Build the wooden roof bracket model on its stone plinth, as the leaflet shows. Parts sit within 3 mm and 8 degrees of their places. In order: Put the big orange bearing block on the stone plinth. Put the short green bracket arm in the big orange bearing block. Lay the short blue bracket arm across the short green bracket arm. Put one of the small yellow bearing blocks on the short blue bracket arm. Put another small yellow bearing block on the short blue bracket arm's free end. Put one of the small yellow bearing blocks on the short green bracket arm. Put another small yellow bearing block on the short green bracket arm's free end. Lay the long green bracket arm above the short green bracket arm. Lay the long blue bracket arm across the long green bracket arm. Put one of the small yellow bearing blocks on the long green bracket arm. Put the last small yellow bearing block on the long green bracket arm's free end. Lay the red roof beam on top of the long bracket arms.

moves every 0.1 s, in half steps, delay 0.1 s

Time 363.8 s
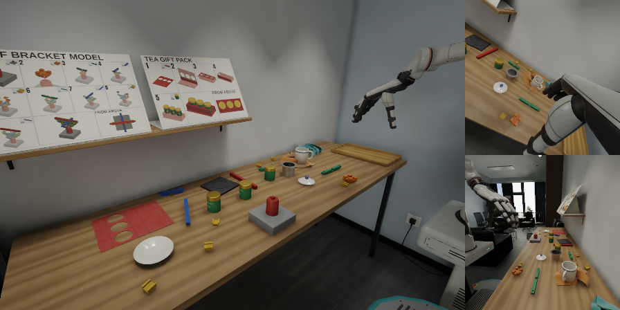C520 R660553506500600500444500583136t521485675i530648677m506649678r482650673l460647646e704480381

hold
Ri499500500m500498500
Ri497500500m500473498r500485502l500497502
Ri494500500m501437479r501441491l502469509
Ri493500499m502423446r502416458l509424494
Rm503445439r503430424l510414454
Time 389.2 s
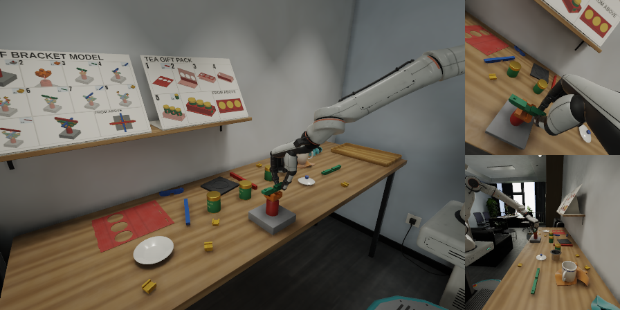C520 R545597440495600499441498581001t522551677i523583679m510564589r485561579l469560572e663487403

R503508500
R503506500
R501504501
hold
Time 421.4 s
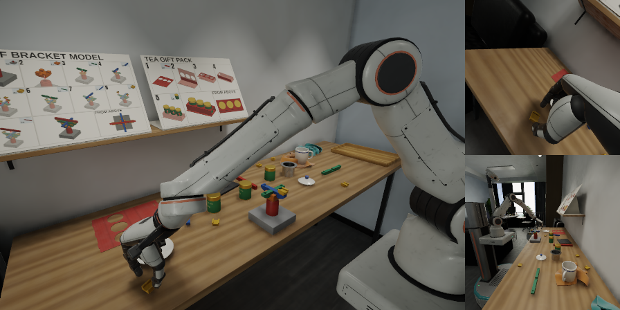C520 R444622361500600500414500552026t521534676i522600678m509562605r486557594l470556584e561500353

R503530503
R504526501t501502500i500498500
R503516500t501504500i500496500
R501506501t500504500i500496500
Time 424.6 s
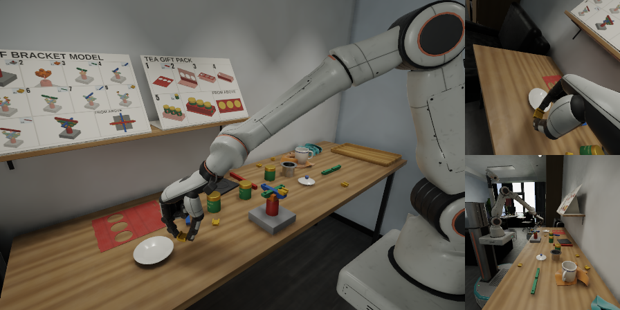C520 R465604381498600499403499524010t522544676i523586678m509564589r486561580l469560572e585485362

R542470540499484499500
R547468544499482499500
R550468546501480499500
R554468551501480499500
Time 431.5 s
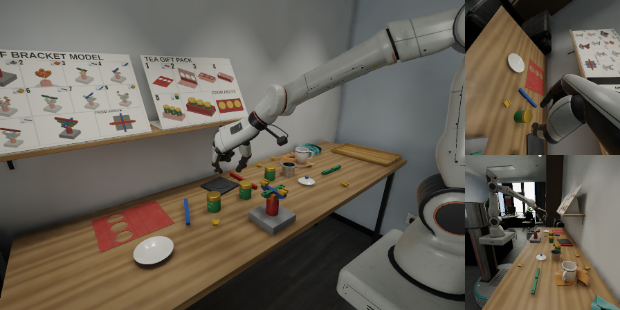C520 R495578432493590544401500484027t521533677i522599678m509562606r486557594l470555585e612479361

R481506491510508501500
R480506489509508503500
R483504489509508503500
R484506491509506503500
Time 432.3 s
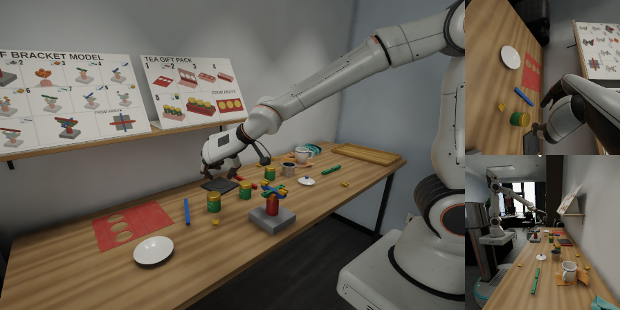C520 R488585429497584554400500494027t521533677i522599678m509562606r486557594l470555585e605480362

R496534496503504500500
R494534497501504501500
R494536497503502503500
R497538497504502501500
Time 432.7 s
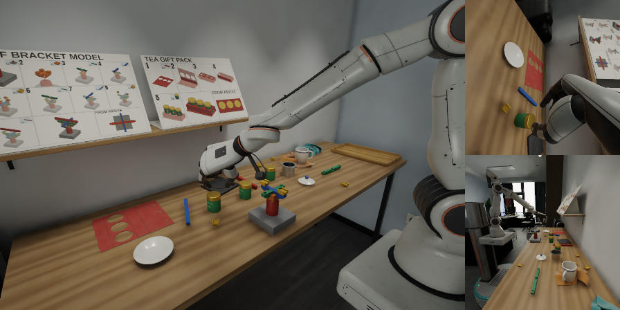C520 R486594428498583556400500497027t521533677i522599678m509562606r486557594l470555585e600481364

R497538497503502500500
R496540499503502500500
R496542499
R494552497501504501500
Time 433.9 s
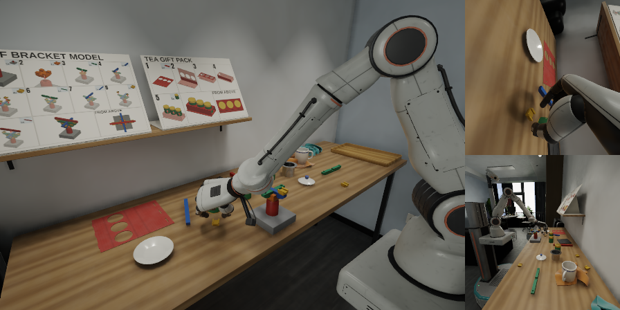C520 R483621427501580560400500502027t521533677i522599678m509562606r486557594l470555585e580489370

hold
hold
R504498501
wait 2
R501512501
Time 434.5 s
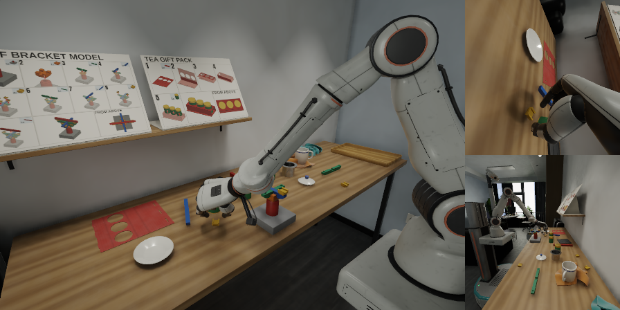C520 R483621428501580559400500502027t521533677i522599678m509562606r486557594l470555585e580489370

R501524501
R501528501
R501524499t500503500i500496500
R501516499t500506500i500494500
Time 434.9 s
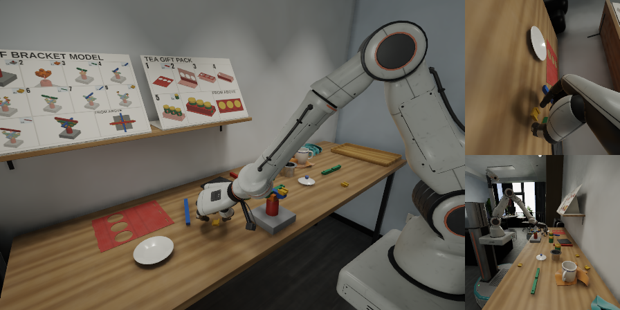C520 R483627428501580559400500502026t522533677i522599678m509562606r486557594l470555585e576491372

R503508500
Rt500505500i500494500
Rt500504500i500494500
Rt500504500i500494500
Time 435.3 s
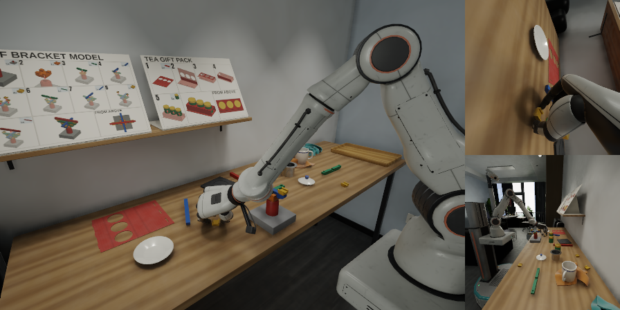C520 R483628428501580560400500502015t522540677i522591679m509562606r486557594l470555585e575492372

Rt500504500i500493500
Rt499504500i500494500
Rt499500500i500498499
Rt500505499i500494498m500500499r500500499l500500499
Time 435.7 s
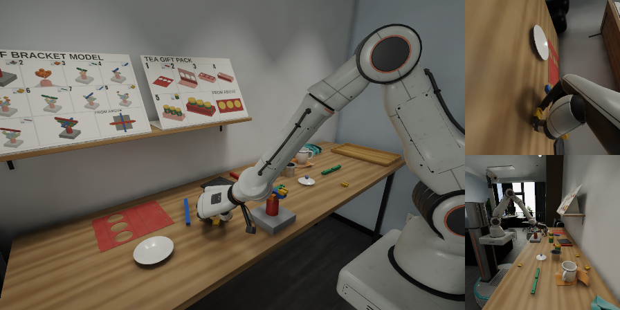C520 R483628428501580560400500502011t521542677i522586679m509562606r486557594l470555585e575492372

Rt501510497i501490497m500499495r500500496l500500496
R501496499t502514496i502488496l501500496
R501484499m500500495r500500496l501501496
R503470500t501514497i502487496m500500495r500500496l501501496
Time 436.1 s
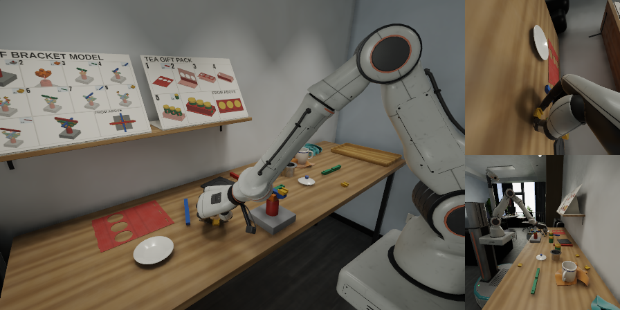C520 R483628428501580559400500502009t521543676i522585678m509561601r486557590l470556581e575492372

R503462500t501513497r500500496
R503464500m500500496r500501496l500501497
R503476500m500500496r500501496l500501497
R503492500
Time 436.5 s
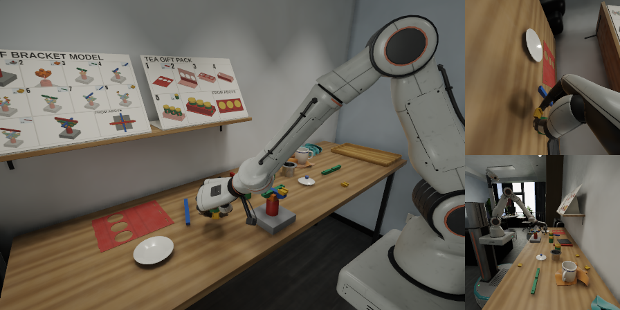C520 R483620428501580560400500502009t521543677i522585678m509562596r487557585l470557576e581488370

Rm500500496r499501496l500501497
Rm500500496
R503494500500502500500
R516476501500508500500m500501497r500502498l500501498
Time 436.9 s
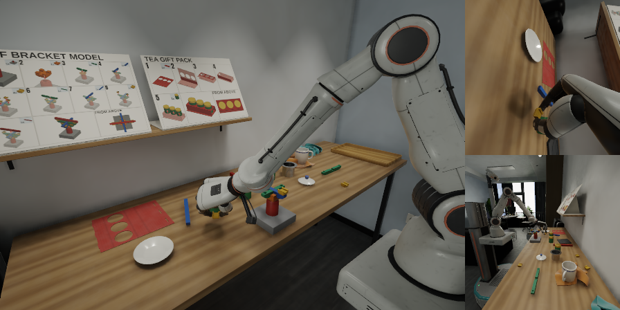C520 R483620428501580559400500502009t521543677i522585678m509562591r486558581l469558573e581488370

R528454499501516501500
R541434500501524501500
R548424501501528499500m500501500r499502499
R554420501500532497500
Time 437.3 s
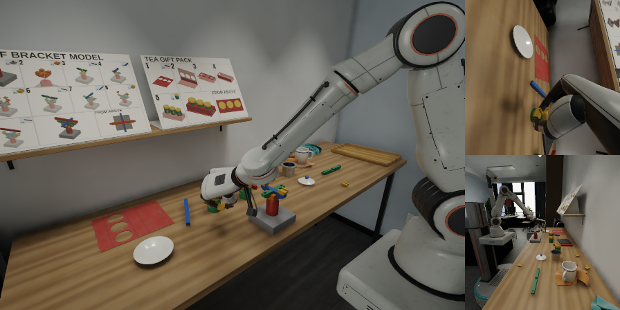C520 R491607428510580559402499518010t521543677i522585678m509563589r486560579l469559572e591483365

R558420500500534497500
R559426498500534497500
R561432499500536497500
R561442502500538497500
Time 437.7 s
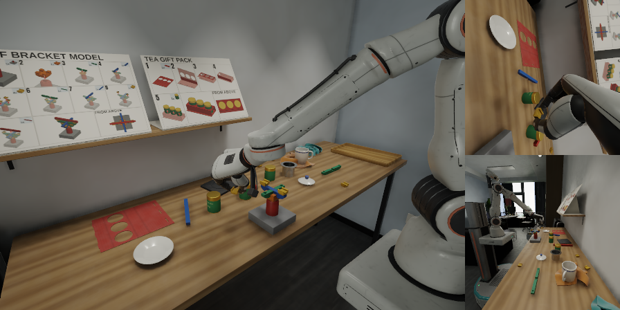C520 R504591428524580554409499542010t521543677i522585678m509564589r485561579l469559572e604480360

R560452504500538497500
R561464502500536497500
R561478502501536499500
R560500504503536497500
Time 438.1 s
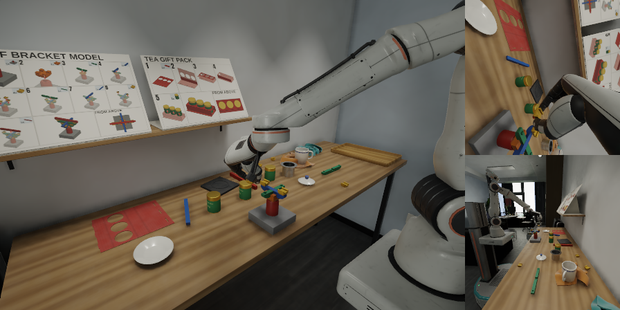C520 R518584428537581546423498564010t521543677i522585678m509564589r485561579l469559572e610479358

R554520504501534496500
R538534503501524496500
R520536502500512497500
R510526501
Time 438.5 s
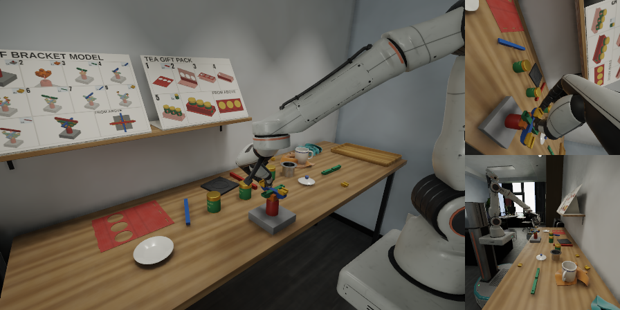C520 R527590428546580539436499577010t521543677i522585678m509564589r485561579l469559572e606479359

R504508501501502499500
hold
hold
R503502500
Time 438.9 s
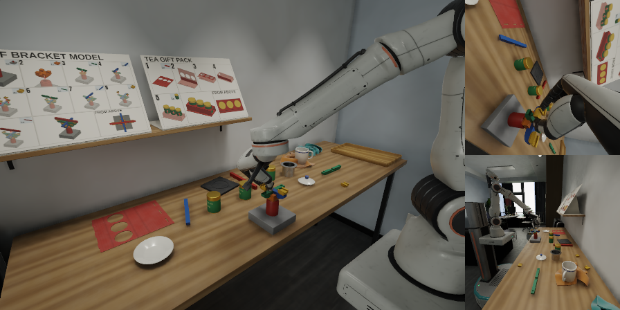C520 R527591428546580539437499577010t521543677i522585678m509564589r485561579l469559572e605480360

R503506500500502503500
R503506500
R503504500
R503506500
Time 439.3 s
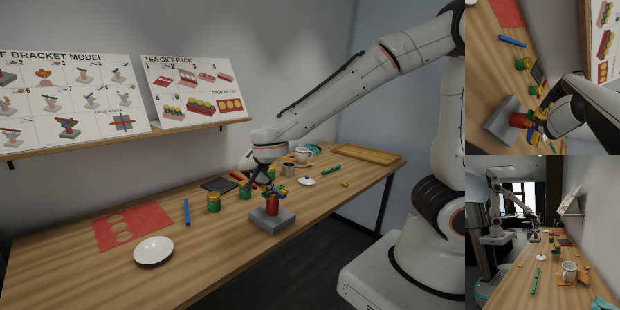C520 R527593428546580538437499578010t521543677i522585678m509564589r485561579l469559572e604480360

R503508500
R503506500
R501506501
hold
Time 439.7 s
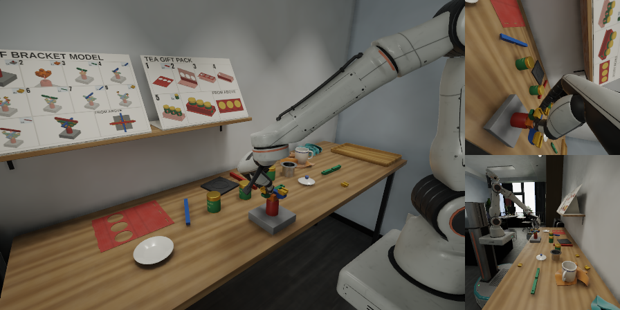C520 R527594428546580538437499578010t521543677i522585678m509564589r485561579l469559572e603480360

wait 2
Rt501510497i501491497
R501496499t500503499i500497499
Rt500499500i500501500
Rt500499500i500501500
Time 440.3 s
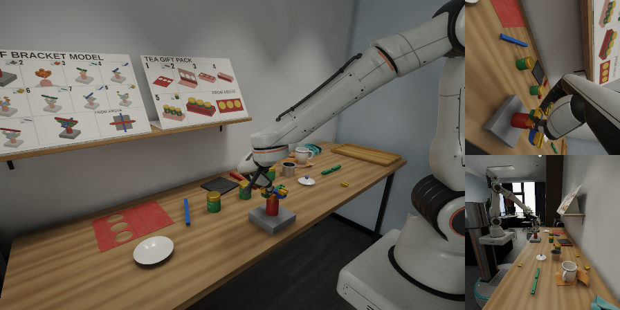C520 R527594428546580538437499578012t521542676i522586678m509564589r485561579l469559572e603480360

Rt500498500i500502500
Rt500498500i500502500
Rt500494500i499507500m500499502r500499502l500499502
Rt500494500i499509500m500501505l501496504
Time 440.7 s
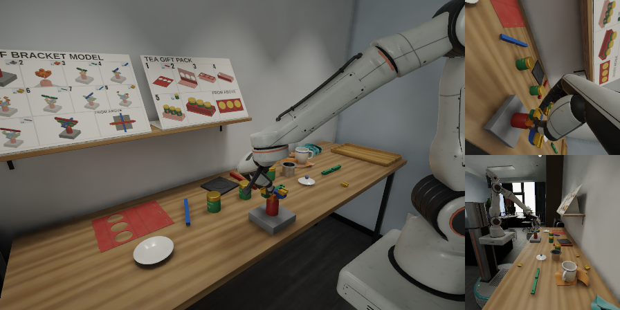C520 R527594428546580538437499578016t521539677i522590678m509564590r485561580l469559572e603480360

Rt500496500m500500507r500497508l500499506
Rm500496508r500498506l502497506
R503496500m499498509r501496506l501499507
R503480500r500498505l501499506
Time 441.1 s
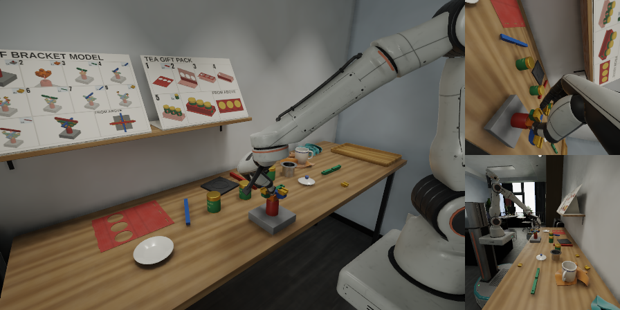C520 R527594428546580538437499578023t521535677i521598678m509561600r486557587l470555580e604480360

R500462506t500498500i500502500m499502505
R492448529m500500503r500500503
R485444557m500500503r500501502l501500501
R478448579r500501502
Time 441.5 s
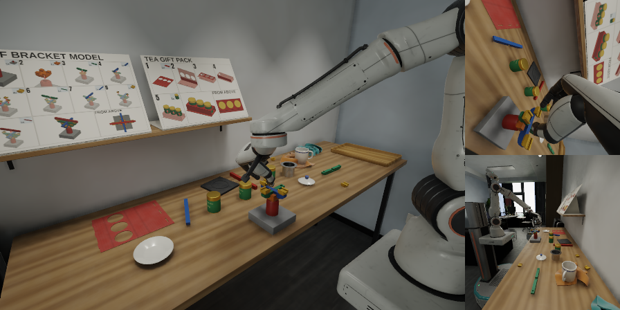C520 R525584434546580538437499578026t521534677i521600678m509561605r486556592l470556584e606479360

R476458593r500501502
R476476601
R481490605503500500500
R487498608
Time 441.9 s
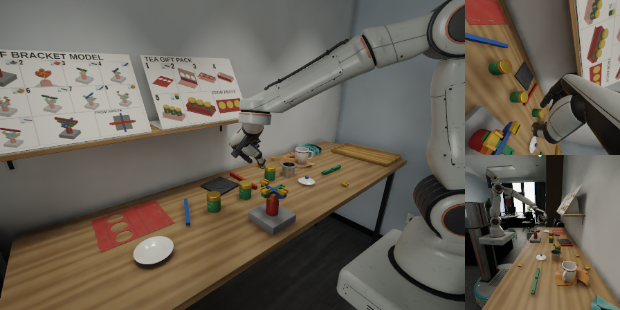C520 R519578455547580537438500578026t521533677i521600678m509562605r486557594l470555584e598482367

R489504605503500503500
R495512599500508508500
R499522589495518514500
R501528578492522520500
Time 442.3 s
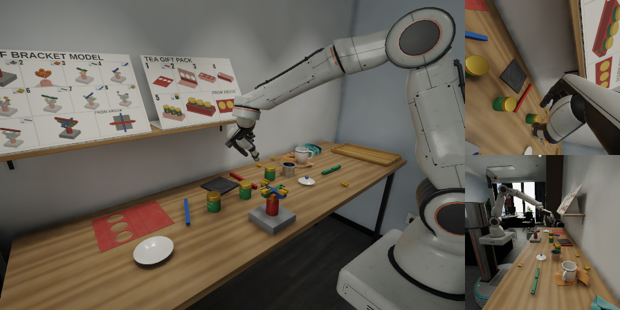C520 R517581477546583531444500583026t521533677i521600678m509562605r486557594l470555584e589486377

R504532572492526520500
R508538568494528521500
R509544566492528523500
R511546565494528524500
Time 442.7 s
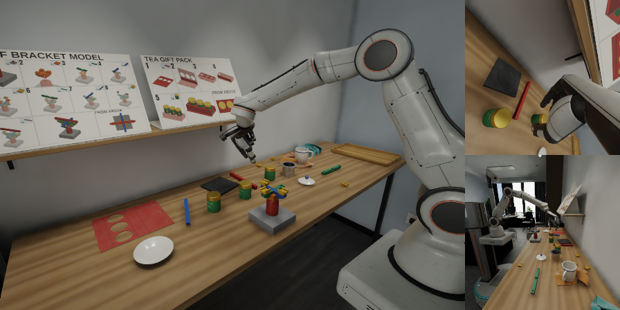C520 R517590491537592515463500593026t521533677i521600678m509562605r486557594l470555584e583493388

R511550568497528524500
R514554567497528524500
R515554566497528524500
R518550566499528524500
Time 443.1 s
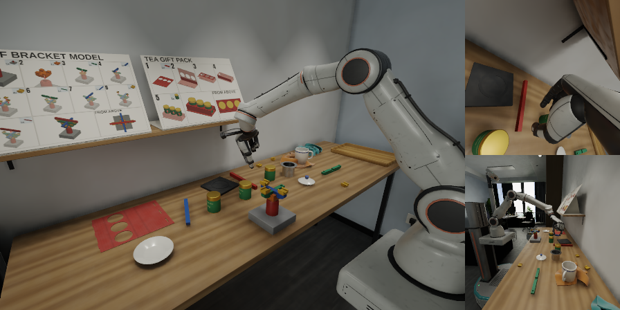C520 R519602506523597504484500599026t521533677i521600678m509562605r486557594l470555584e580501400

R519550567502530524500
R519546564502528524500
R520542563502528524500
R523536563505530524500
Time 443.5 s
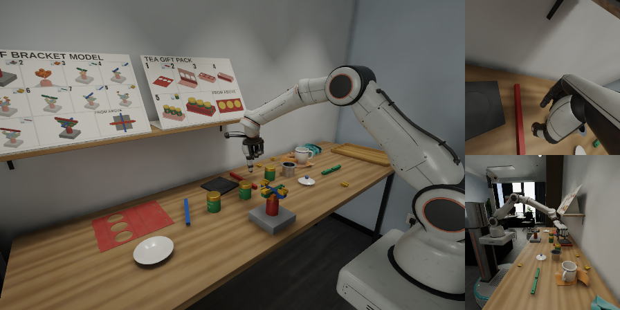C520 R521612519508600500504500600026t521533677i521600678m509562605r486557594l470555584e579507408

R523532563506530525500
R525526564506530525500
R528518564508530524500
R527510561509528522500
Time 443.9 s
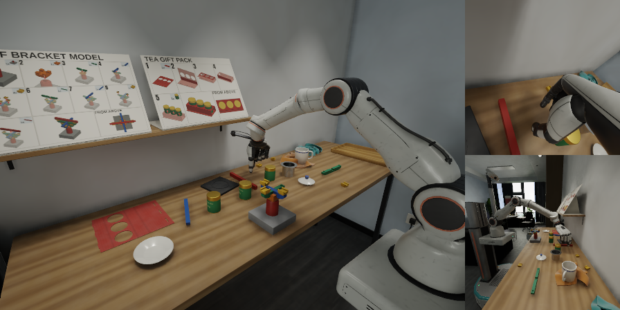C520 R526618533490599503527500596026t521533677i521600678m509562605r486557594l470555584e580515417

R529506560511530521500
R530502561512530522500
R530500561512530522500
R532500560513530521500
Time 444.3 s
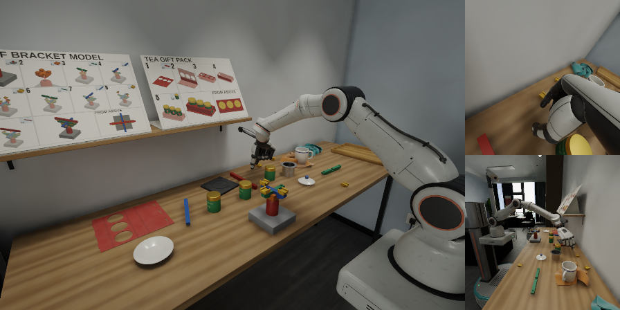C520 R531619548476596513547500588026t521533677i521600678m509562605r486557594l470555584e582521423

R532502560515530519500
R532502557515528517500
R533502556516526515500
R524508539513520512500
